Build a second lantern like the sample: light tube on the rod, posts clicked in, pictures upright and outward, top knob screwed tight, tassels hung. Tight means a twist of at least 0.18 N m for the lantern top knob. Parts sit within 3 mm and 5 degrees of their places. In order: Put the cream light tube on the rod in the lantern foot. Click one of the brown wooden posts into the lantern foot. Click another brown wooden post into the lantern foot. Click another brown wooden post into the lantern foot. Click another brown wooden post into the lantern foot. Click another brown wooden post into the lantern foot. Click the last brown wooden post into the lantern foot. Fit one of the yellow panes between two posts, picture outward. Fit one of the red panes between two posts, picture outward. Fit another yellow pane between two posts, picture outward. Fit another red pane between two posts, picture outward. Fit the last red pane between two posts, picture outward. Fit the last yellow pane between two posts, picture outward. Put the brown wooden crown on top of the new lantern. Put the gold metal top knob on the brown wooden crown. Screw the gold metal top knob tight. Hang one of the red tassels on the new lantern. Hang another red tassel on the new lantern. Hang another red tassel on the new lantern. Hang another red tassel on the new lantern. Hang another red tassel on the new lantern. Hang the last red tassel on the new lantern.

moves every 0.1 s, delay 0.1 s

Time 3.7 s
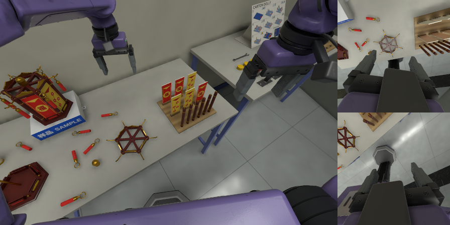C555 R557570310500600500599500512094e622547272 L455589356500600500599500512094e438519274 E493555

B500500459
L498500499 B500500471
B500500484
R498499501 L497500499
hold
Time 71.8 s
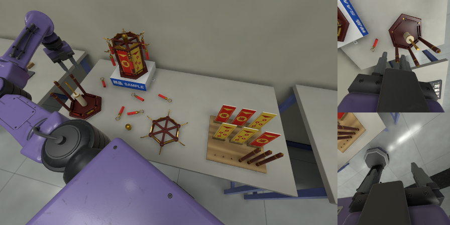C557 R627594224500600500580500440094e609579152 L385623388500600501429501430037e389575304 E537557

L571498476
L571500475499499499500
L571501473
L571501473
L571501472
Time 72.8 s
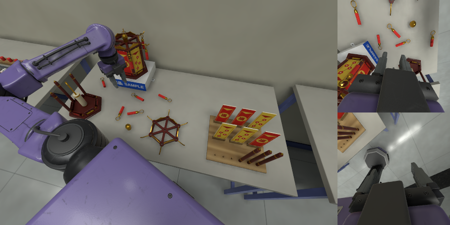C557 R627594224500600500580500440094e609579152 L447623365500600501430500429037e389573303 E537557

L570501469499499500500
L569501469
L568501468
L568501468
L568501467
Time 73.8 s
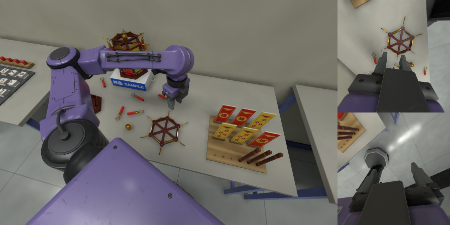C557 R627594224500600500580500440094e609579153 L510624335499600500430499428037e424575339 E537557

L566501464
L566501464e574497509
L566501464e575498501
L566501464e574499494
L566500464e572498487
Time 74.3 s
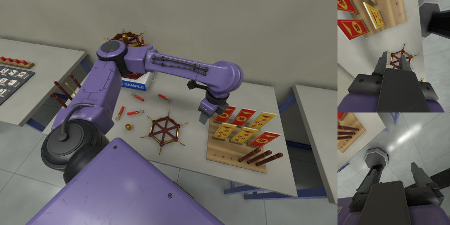C557 R627594224500600500580500440094e609580153 L541624319499600500431500428037e458574346 E537557

L566501463e570498480
L565502463e568499474
L565503463500499499500e564502468
L561508464e559505464
L555514467e551509462
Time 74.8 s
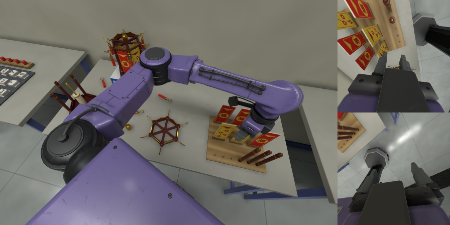C557 R627594224500600500580500440094e609580153 L571625302499600500431499427037e491573336 E537557

L543516474e538511467
L531514482
L517509491
L507505497
hold
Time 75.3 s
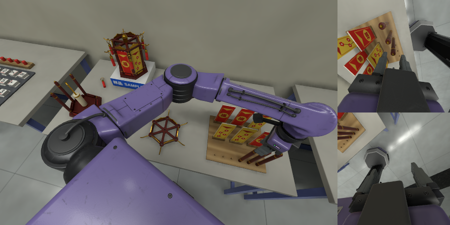C557 R627594224500600500580500440094e609580153 L587631292499600500432499427037e509576322 E537557

hold
hold
L500510501
L500520501
L500529501e499517499
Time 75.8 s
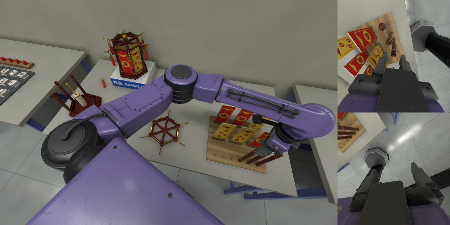C557 R627594224500600500580500440094e609580153 L587633292500600500431500427037e509577322 E537557

L500532501e500518498
L500530500e499518498
L500524500e499514498
L500514499
L500505500500500500463
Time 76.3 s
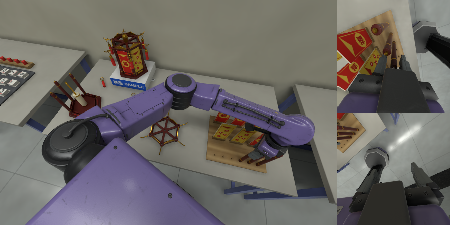C557 R627594224500600500580500440094e609579153 L588646292500600500431500427037e509584320 E537557

L499501500
hold
hold
L500498500
L500490500
L498481501
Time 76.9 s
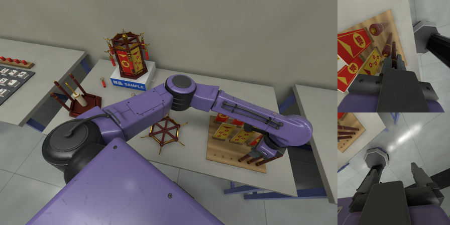C557 R627594224500600500580500440094e609580153 L587647292500600500432500427015e509585320 E537557

L490479507
L480483514e481493520
L467487523500500500500e470494529
L457487530e459496534
L448486536e451491536
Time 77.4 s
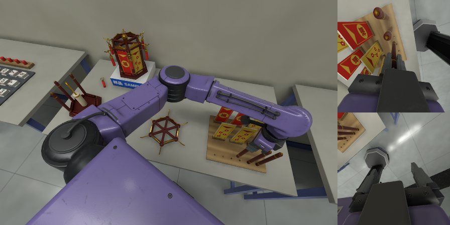C557 R627594224500600500580500440094e609579153 L579638298501600500431501427015e498580331 E537557

L442486538e444491534
L440487538e439491530
L439486538e436494524
L438487537500501501500e434495518
L437488536e430494513
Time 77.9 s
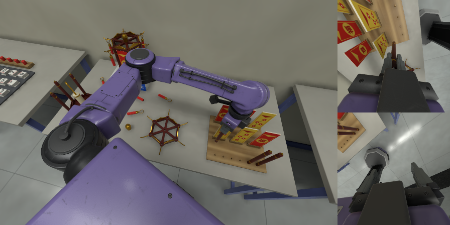C557 R627594224500600500580500440094e609579153 L555632314501600500431501427015e476577342 E537557

L436490535e429495506
L435490534e430497499
L435490533e429495493
L434491531e430496485
L433492530e431497479
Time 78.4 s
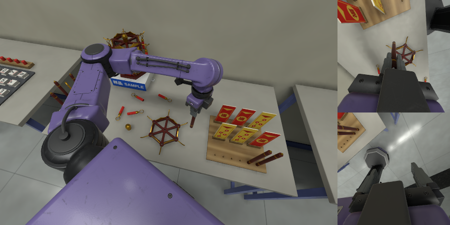C557 R627594224500600500580500440094e609579152 L525627330501600500431501428015e442576344 E537557

L433493529e433498472
L432495527500501501500
L431496526
L430497524
L430498522
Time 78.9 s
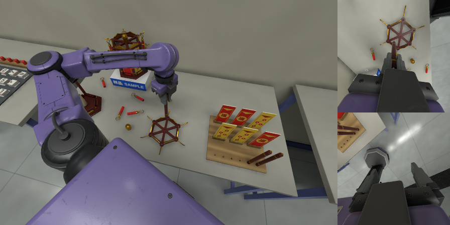C557 R627594224500600500580500440094e609579152 L491624344501600500430501428015e405574326 E537557

L429499520
L429501518
L428503516e469498447
L428504514e475497449
L427505511500501501500
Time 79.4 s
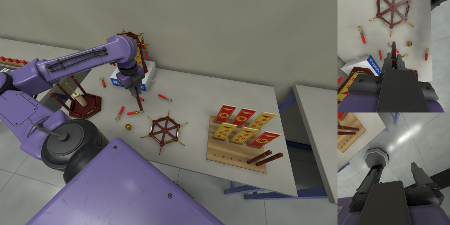C557 R627594224500600500580500440094e609579153 L458624353501600500430501428015e388573302 E537557

L427507508
L427509506
L427510504
L427511501500500501500
L427511499
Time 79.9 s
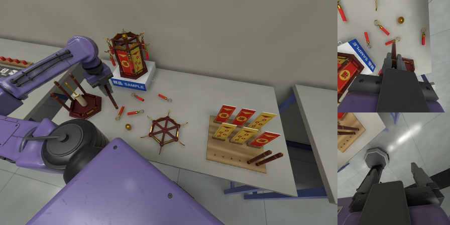C557 R627594224500600500580500440094e609579153 L427627356501600500429501429015e383575284 E537557

L428510497
L428509496
L431508496500501501500e501514483
L437508497
L450507497
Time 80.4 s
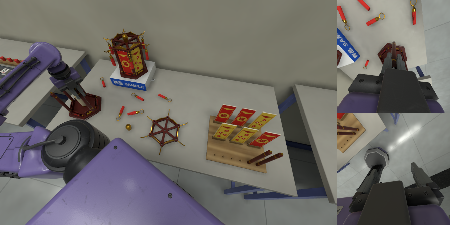C557 R627594224500600500580500440094e609580153 L394632354501600500429500429015e382580271 E537557

L464507498
L480512499
L491517500
L498514500
hold
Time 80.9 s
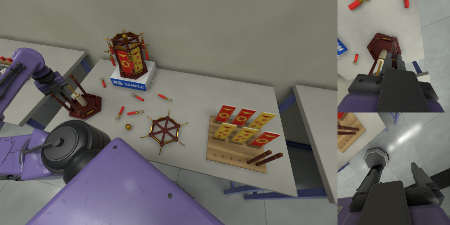C557 R627594224500600500580500440094e609580153 L378637353500600500429500430015e383584270 E537557

hold
hold
hold
hold
L500504501
L499509501
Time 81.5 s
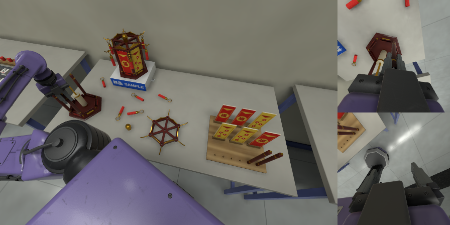C557 R627594224500600500580500440094e609579153 L378639353500600500429500430015e383584270 E537557

L500513501
L500514500
L500515500e502511500
L500516500e502511500
L500511500e501506500
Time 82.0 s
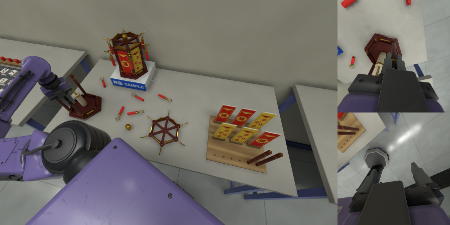C557 R627594224500600500580500440094e609580153 L378645354500600500429500430015e383587270 E537557

hold
L499504500
L499499500
L500498500
L500497500
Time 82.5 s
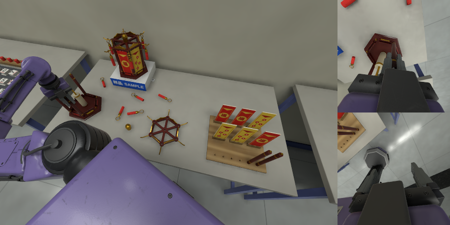C557 R627594224500600500580500440094e609579152 L378645353500600500429500430015e383587270 E537557

hold
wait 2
L500499500
L500500500500500500519
hold
L500500500
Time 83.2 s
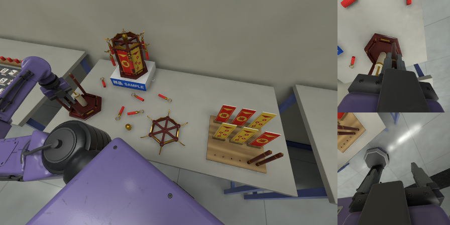C557 R627594224500600500580500440094e609579153 L378645354500600500429500430015e383587270 E537557

hold
L500499500
L501490500
L501480500
L500470499
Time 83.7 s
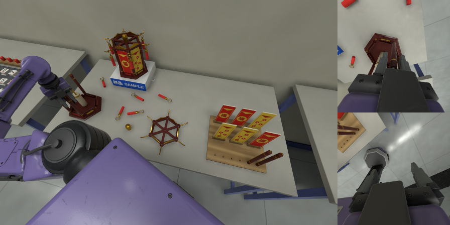C557 R627594224500600500580500440094e609579152 L378643354500600500429500430034e383587270 E537557

L500464499
L500459500e498484502
L500458500e499486502
L500463500e499487502
L500472500
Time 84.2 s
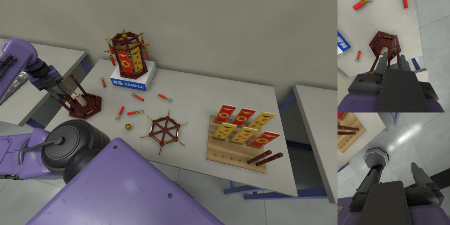C557 R627594224500600500580500440094e609579153 L378627354500600500429500430034e382580270 E537557

L500485500
hold
hold
hold
hold
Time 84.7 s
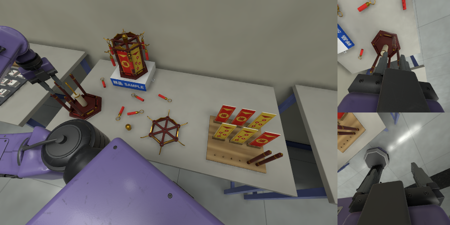C557 R627594224500600500580500440094e609580152 L378619354500600500429500430034e382577271 E537557

B501500499
B504500489
B511500472
R501501500 L502500502 B518499455
B521499448
L504500503 B518499453
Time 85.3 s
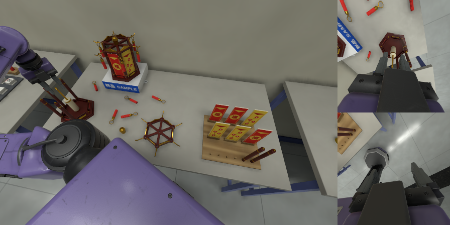C557 R627594224500600500580500440094e610580153 L378620354500600501429500430034e383577271 E537557

L501499500500500500500 B513500469
L497499497 B505500487
R496497498 L495500495
R497498499
hold
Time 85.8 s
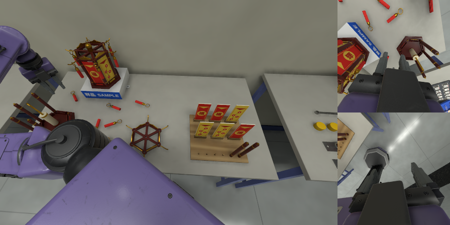C557 R627594224500600500580500440094e609580153 L378620354500600500429500430034e382577271 E537557

hold
hold
hold
hold
hold
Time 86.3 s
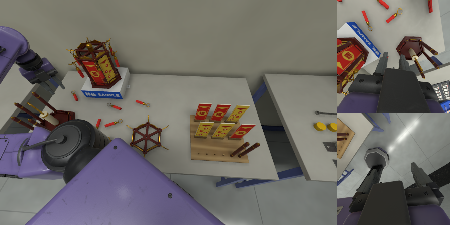C557 R627595224500600500580500440094e609580152 L378620354500600500429500430034e382577270 E537557

hold
hold
L503500500500500500503
L514500500500499500500
L528501501500497500500
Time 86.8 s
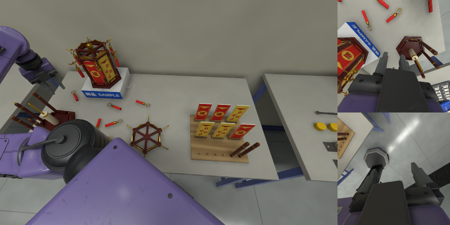C557 R627595224500600500580500440094e609580152 L378620354500600500429500430035e382577270 E537557

L546501502500495500500
L560502503500494500500
L568502502500494500500
L572502501500494500500
L573501500500493499500
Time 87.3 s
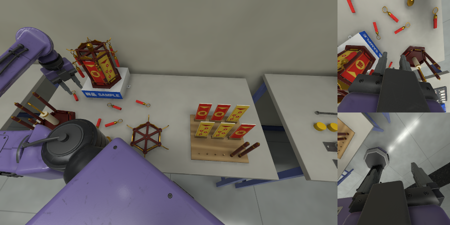C557 R627595224500600500580500440094e609580152 L400620354499600500434500425037e382573273 E537557

L573501499500493499500
L573501498500493499500
L573501497500493499500
L574500495500493499500
L573500494500493499500
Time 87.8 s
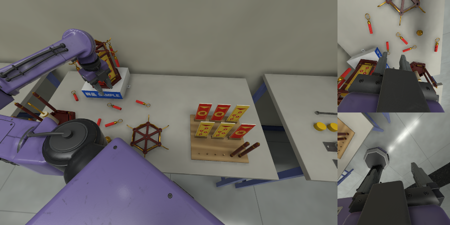C557 R627594224500600500580500440094e609580152 L434621354499600501443500418037e384568287 E537557

L573500492500493499500
L573499490500493499500
L573498488500493499500
L572497486500493499500
L571497484500493500500
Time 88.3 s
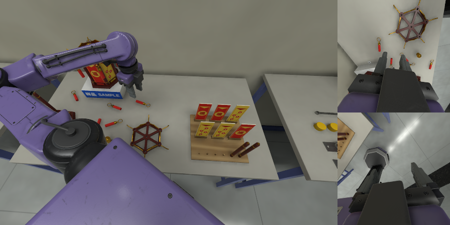C557 R627594224500600500580500440094e609580152 L468621350499600500453500412037e394570312 E537557

L570497482500493500500
L570497479500493499500
L569497476500493499500
L567498473500493499500e566506534
L566499471500493499500e569505527
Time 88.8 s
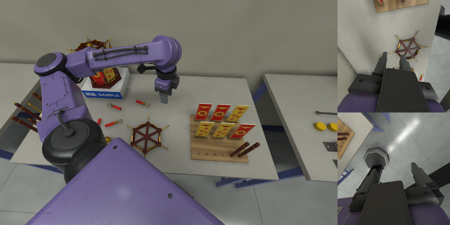C557 R627594224500600500580500440094e609580152 L501620341499600500463500407037e419577336 E537557

L566501469500493499500e568502521
L565503468500493499500e570501514
L564504466500493499500e571501507
L564505465500493499500e570499501
L563506464500493499500e570499494
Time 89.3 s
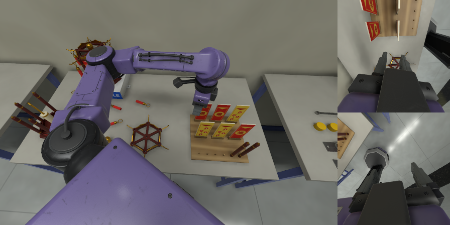C557 R627595224500600500580500440094e609580152 L532620326499600500474500404037e452578345 E537557

L562507464500492499500e568500488
L562507464500492499500e566500482
L561510464500492499500e562500477
L558513465500492499500e557502473
L552516469500493499500e549508471
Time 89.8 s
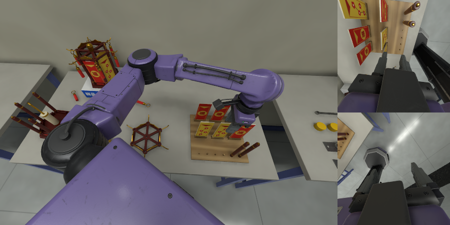C557 R627594224500600500580500440094e609580152 L562623309499600500485500401037e485577339 E537557

L540518476500494498500
L526517484500495498500
L513512493
hold
hold
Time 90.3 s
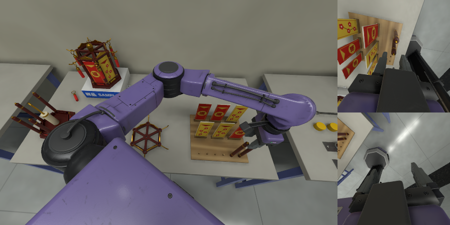C557 R627595224500600500580500440094e609580153 L579631298499600500495500400037e501580329 E537557

hold
hold
L500510500
L500521500
L499530500e499519498
